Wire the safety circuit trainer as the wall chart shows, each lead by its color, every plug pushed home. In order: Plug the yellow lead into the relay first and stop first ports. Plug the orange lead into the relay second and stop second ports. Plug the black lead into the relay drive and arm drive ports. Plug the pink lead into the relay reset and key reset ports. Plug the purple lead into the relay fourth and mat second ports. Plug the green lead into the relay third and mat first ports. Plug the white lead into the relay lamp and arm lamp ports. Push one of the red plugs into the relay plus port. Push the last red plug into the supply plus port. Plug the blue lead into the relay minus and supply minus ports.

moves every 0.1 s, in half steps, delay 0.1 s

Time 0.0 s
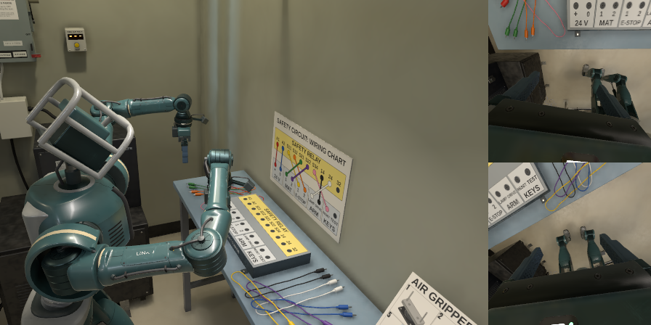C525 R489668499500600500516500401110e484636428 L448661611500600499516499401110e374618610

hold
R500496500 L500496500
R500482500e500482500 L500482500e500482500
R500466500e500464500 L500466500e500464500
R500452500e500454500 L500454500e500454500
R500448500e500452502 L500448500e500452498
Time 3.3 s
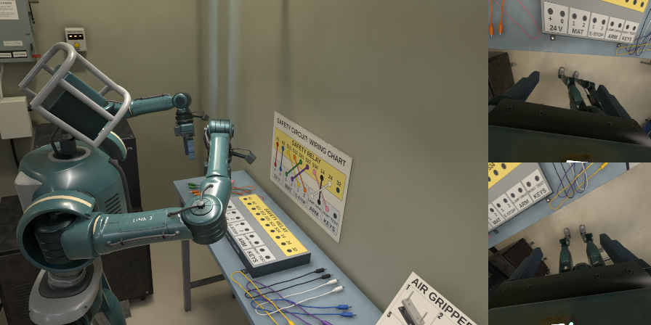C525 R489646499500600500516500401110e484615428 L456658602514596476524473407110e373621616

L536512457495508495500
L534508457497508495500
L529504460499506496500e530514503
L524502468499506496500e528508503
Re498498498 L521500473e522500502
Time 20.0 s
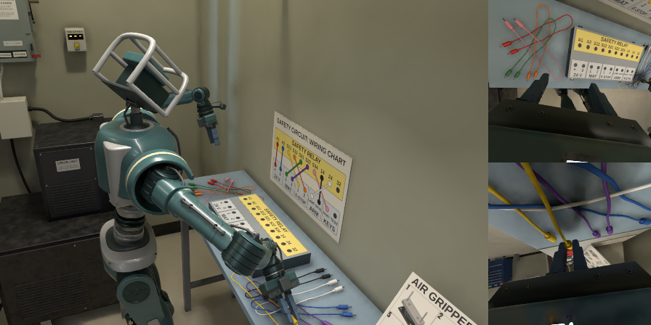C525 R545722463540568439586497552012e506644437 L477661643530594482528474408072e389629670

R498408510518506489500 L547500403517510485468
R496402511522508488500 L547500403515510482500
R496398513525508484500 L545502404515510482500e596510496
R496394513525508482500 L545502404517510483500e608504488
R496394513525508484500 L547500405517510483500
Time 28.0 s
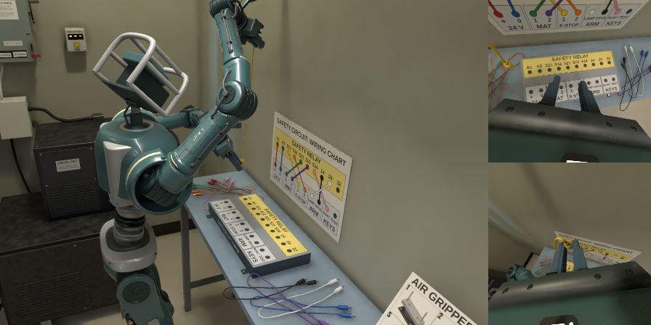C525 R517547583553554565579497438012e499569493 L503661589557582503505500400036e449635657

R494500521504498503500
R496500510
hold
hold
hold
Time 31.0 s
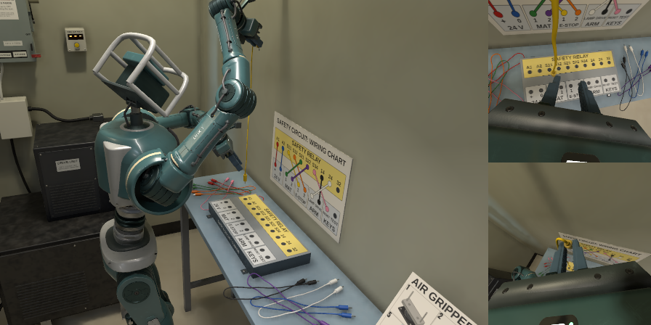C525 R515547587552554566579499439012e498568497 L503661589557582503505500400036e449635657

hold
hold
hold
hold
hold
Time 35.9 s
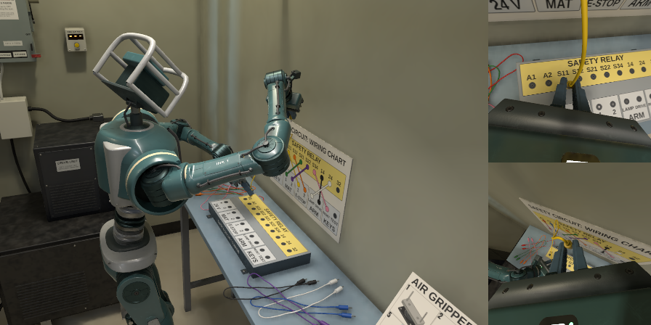C525 R549610584533572561588501452012e522601483 L517699608558582503505501400012e434651662

R533604496493494505500e512544490 L509530506
R521606497491494505500e511546494 L511526504
R513614498491494507500e511552496 L510526504
R510612500493494507500e509548497 L508522503
R508612499491492507500e506546499 L504516503
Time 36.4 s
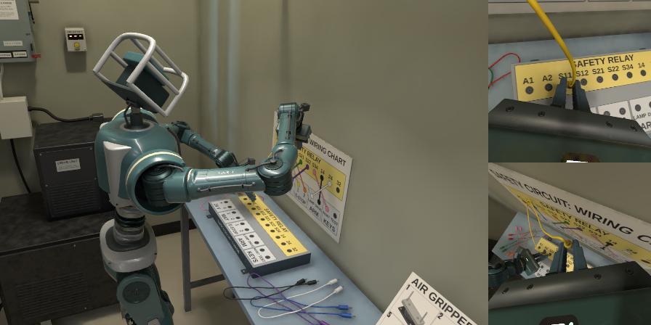C525 R555640583525578558590503457012e525615481 L519707610557582503505500400012e435653661

R508610499491492507500e505546505 L502510500
R508612499493494507500e504550503 L500506500
R508608499493494505500e503546507
R508600499493494505500e501540508
R504576499493496505500
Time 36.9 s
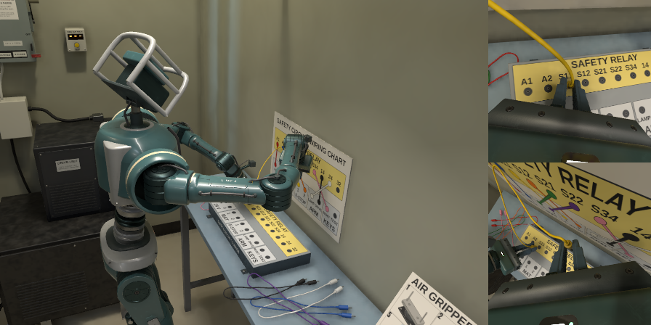C525 R557669583517583553593505463012e527627482 L520709610558582503505500400012e435654661

R504546499
R502522500
R500508500
hold
R500500500500498500500
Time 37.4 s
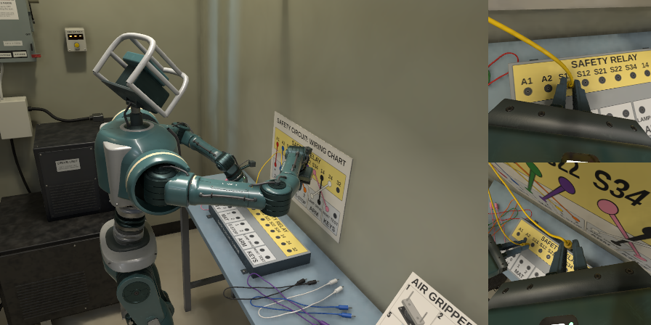C525 R558678583515584551593505464012e527632483 L520709610558582503505500400012e435655661

hold
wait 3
R498498500
hold
hold
hold
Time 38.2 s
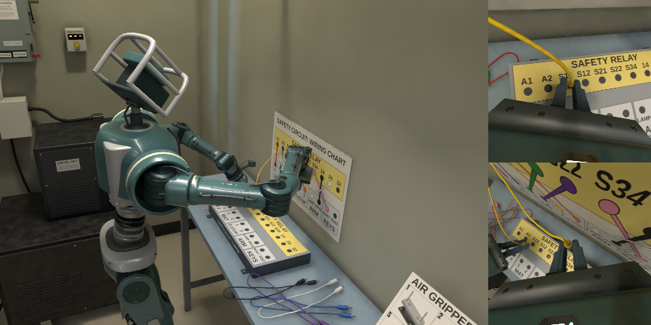C525 R558678583515584551593505464012e527632483 L520709610558582503505500400012e435655661

L500508500
L500514500
L500516500
L502516500
L500516498
L500516498
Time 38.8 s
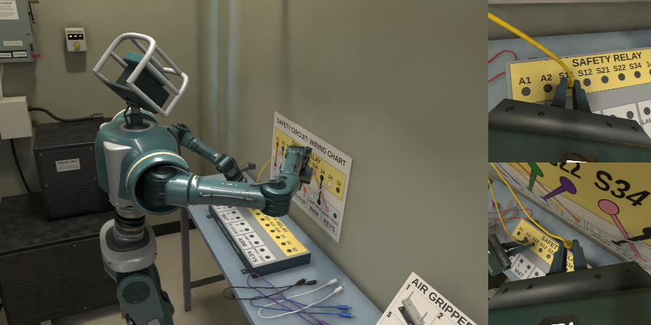C525 R558678583515584551593505464012e527632483 L520712610558582503505501400012e435656660

L498518500
L498522500
L498524500
L498528500
hold
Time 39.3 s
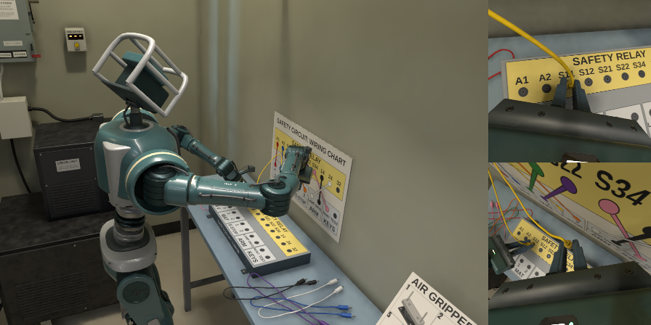C525 R558678583515584552593505464012e527632483 L520715610559581504505501400012e434658660

L496520499
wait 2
L496512499499500504515
L496504499499500504508
L502496500
hold
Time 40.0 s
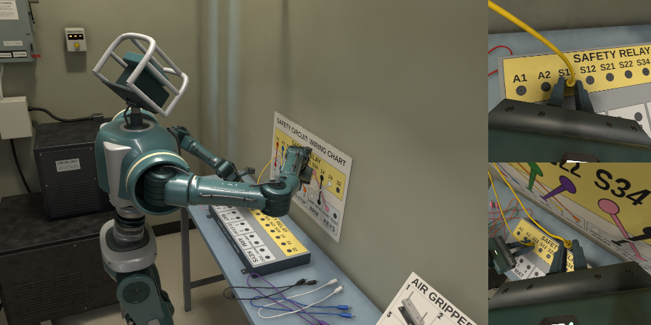C525 R558678583515585551593505464012e527633483 L520717609558582504505501400020e434659659

hold
hold
hold
hold
R493504515500504500500 L494492499
R486512532500506498500 L486484500
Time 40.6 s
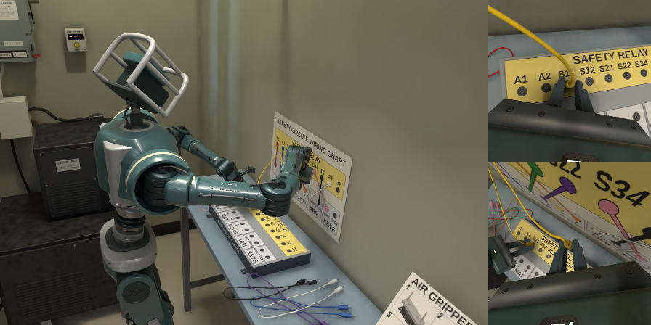C525 R558678583515584551593505464012e527632483 L520716610558582504505501400020e434658659

R472520558503510496500 L480468499498500502500
R462526577505512495500 L474450498493500503500
R455530584505514495500e496508570 L476426498489500506500e486456522
R450530577505514495500e493504566 L478412498484500511500
R440520544505514495500e494508535 L479406504481502515500
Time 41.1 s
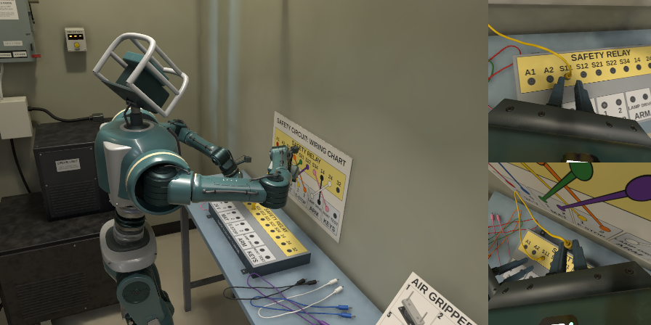C525 R549685601523582552589503455012e526634496 L514702609555584499505495400020e431652663

R428512506505512497500e499506506 L471408515479502515500
R418506470505510497500 L457420535477500514500
R412502446503510496500 L444436553477500516500
R409498438502508498500 L438446564479502517500
R408500435502508498500 L433452572479502515500
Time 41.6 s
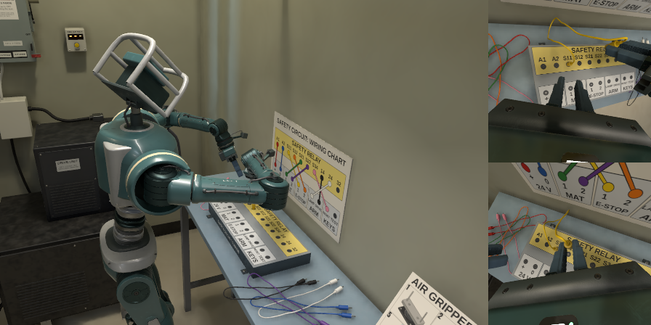C525 R528687597532579552584501446012e526636496 L503681618542589481506477403020e419639670

R409500438500510498500e499508482 L431454571477502514500
R413504440500510498500e500506490 L431454573477500516500
R429518451500508498500 L433456574479500517500
R450538463502508498500 L433456574479502515500
R473556481503510496500 L435456570479502515500
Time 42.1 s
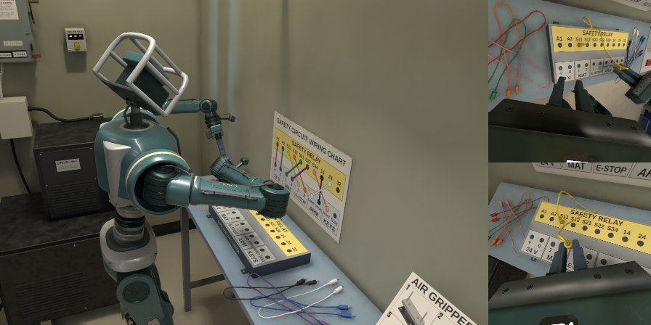C525 R506689582538577551580501439012e526639491 L484669637530588463509459409020e396632671

R489570492501510496500 L440460567482500513500
R500576500500508498500e488546510 L453470551486500512500
R506570503502506498500e489538506 L468482533490502508500
R511552504502504498500e492526501 L485492516
R513534504
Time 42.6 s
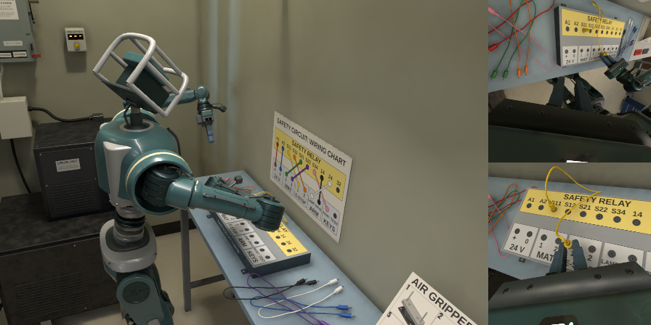C525 R504707581544575549575500433012e523651493 L472660651521585451513448416020e386629669

R513518506500502500500
R511508504
R506502503
hold
hold
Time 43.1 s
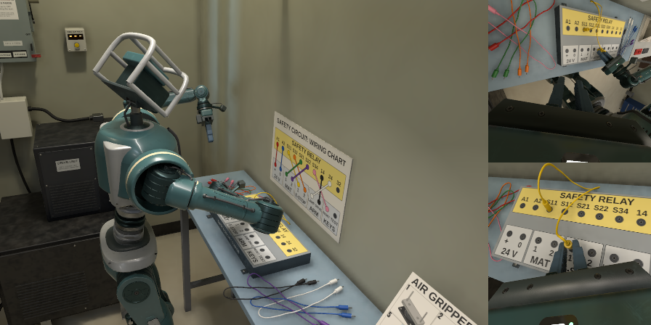C525 R507710582545575549574500433012e522654493 L472660651521585451513448415020e386629669

R500504500495500503500
R502508498490500508500
R502508500493500507500
R500508500
R500512500
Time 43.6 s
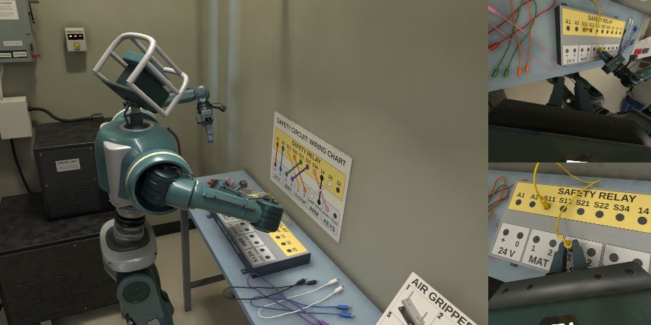C525 R507712582542579545574500433012e523653494 L472660651521585451513448415020e386629669

R500516500
R500518500
R500518500
R500520498
R500526500
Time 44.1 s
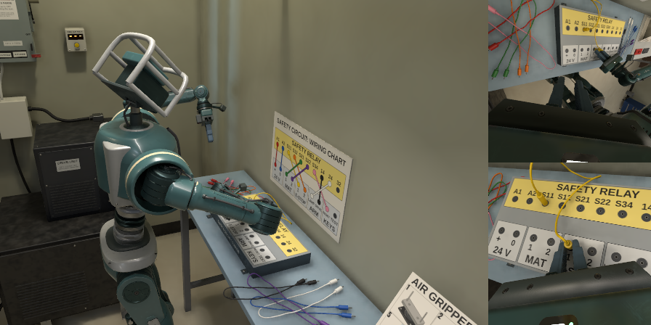C525 R507715582542578546574500433012e522655494 L471660651521585451513448415020e386629669

R500524500
R500526500e497506504
hold
R500518500
hold
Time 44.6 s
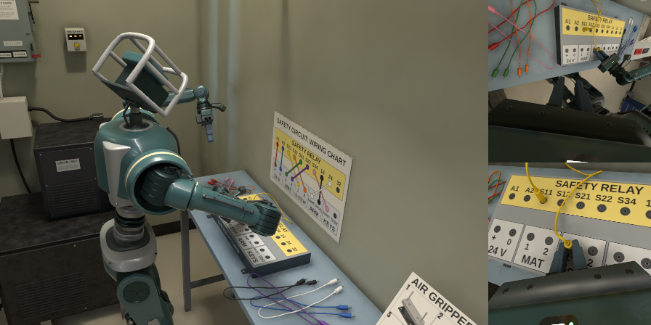C525 R507717582543578546574500433012e521656494 L471660651521585451513448415020e386629669

hold
R500508500497500504515
R500498500497500504508
R500496500
hold
hold
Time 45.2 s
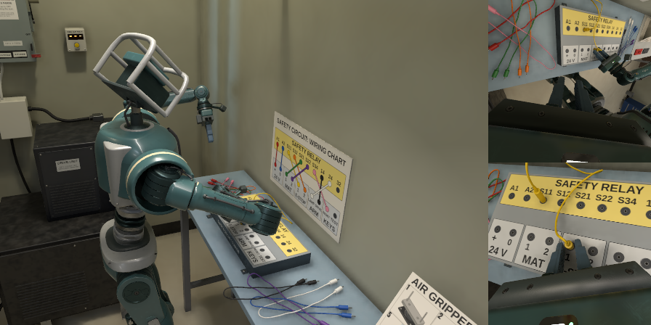C525 R507717582541579545574500433020e522656494 L472660651521585451513448415020e386629669

R500498500
hold
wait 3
L502504500500500502500
L504518503499500506500
L507544505502502514500
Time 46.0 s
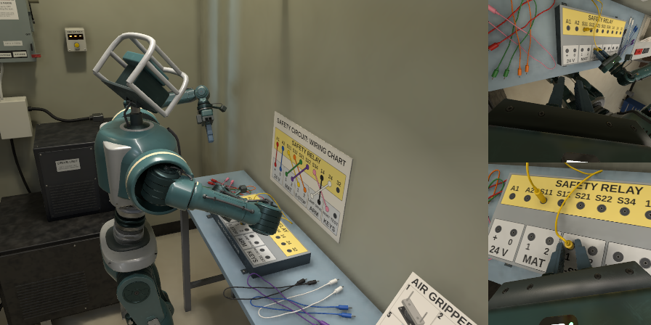C525 R507717582541579545574500433020e522656494 L472661651520585451513448415020e387629670

L509576508503504527500
L511602508506508536500e569520510
L505624507509510544500e584522506
L495632507514512551500e589524501
L483634507519516554500e596532494
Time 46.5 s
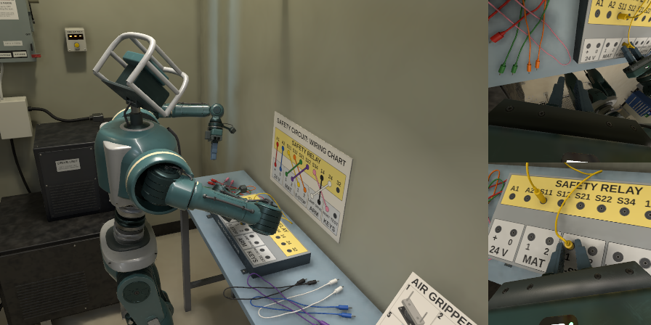C525 R507717582541579545574500433020e522655494 L473686653489589455522458412020e401634671

L476622510525520553500e598536486
L471606513528520551500e589530481
L473584516529520544500e581528477
L477562516526518535500e563524478
L482540513522514526500e546518481
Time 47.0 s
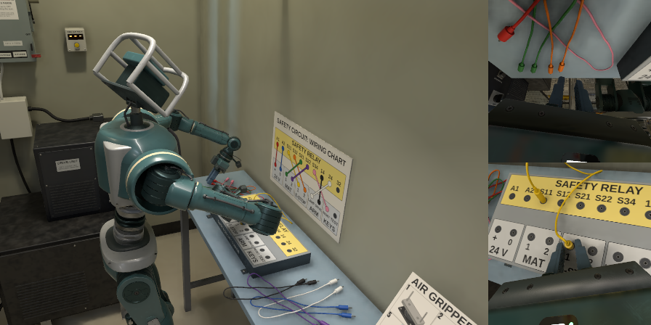C525 R507717582541579545574500433020e522656494 L467715656444581481518490402020e426642668

L488522510513510517500e531512487
Le513504494
hold
hold
hold
L492508499501500504500
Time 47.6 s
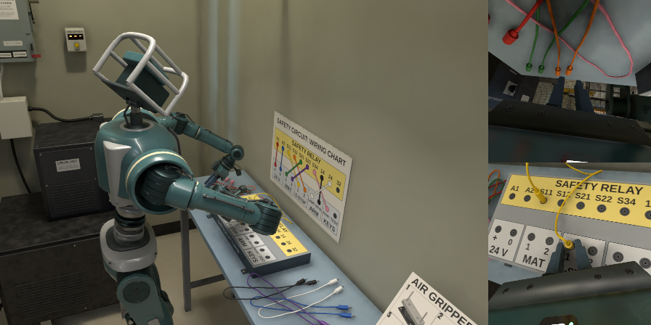C525 R507717582541579545574500433020e522655494 L465719658435575491513500401020e432644665

L480516497501500508500
L470526495498502514500
L464530496497502516500
L466530494500502512500
L474526496501502506500
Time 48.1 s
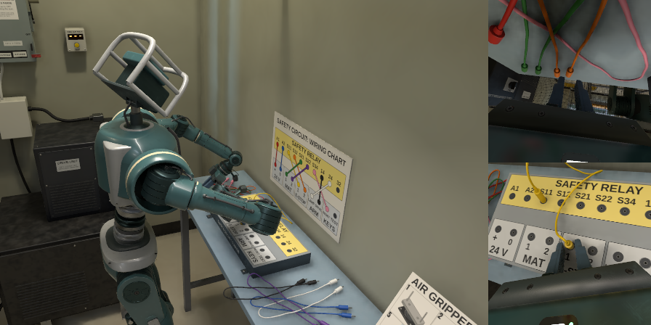C525 R507717582541579545574500433020e522656494 L459724657428569491512500401020e433648664

L484520497
L490514500
L496508501
hold
hold
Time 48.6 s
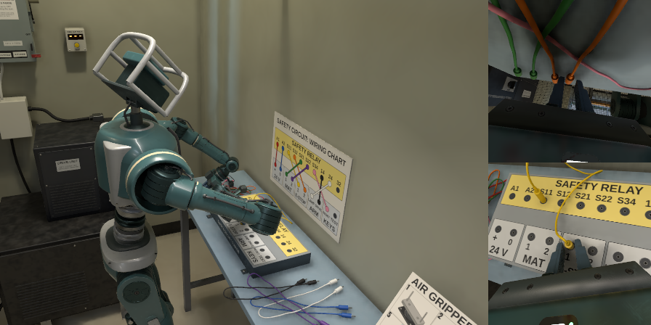C525 R507717582541579545574500433020e522656494 L455729656426567492511501401020e432650663

hold
L500502500
L500504500
L500508500
L500510500
L500510500
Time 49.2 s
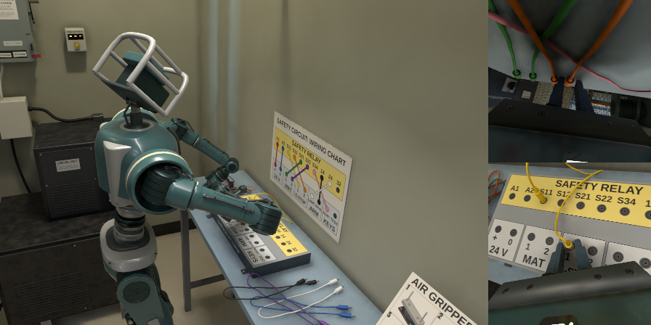C525 R507717582541579545574500433020e522656494 L455730656426567492511501401020e432651663

L500500500
hold
hold
hold
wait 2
L500500500500500500479
